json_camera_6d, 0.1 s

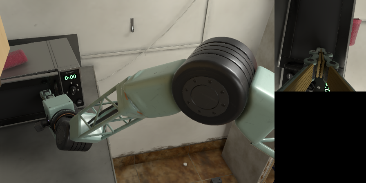R -355 14 1049, -52 -34 78, -8 -89 -44, 0. Camera 1657, 0 -82 -57
{"arm": {"position": [-0.355, 0.014, 1.049], "rotation": [-0.853, 0.288, -0.435, -0.076, -0.894, -0.442], "gripper": 0.000}}

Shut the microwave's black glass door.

{"arm": {"position": [-0.361, 0.007, 1.058], "rotation": [-0.854, 0.298, -0.427, -0.080, -0.886, -0.457], "gripper": 0.000}}
